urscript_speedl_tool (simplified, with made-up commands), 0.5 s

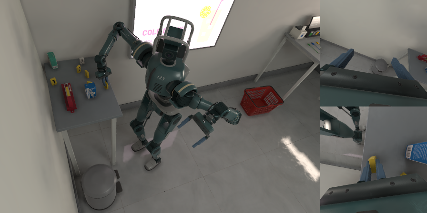R -211 1254 1178, 20 96 -19, -69 0 -72, 14. L 284 887 550, -70 54 -46, -56 -3 83, 110. Base. Camera 1298, 13 77 62, 99 -17 0

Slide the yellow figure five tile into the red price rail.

right: speedl(in_tool([0.005, 0.041, -0.117, -0.03, 0.00, 0.11]), a=5)
right: rq_move(255)
left: speedl(in_tool([0.000, 0.000, 0.000, 0.00, 0.00, 0.00]), a=5)
left: rq_move(0)
set_base([0.000, 0.000, 0.000])
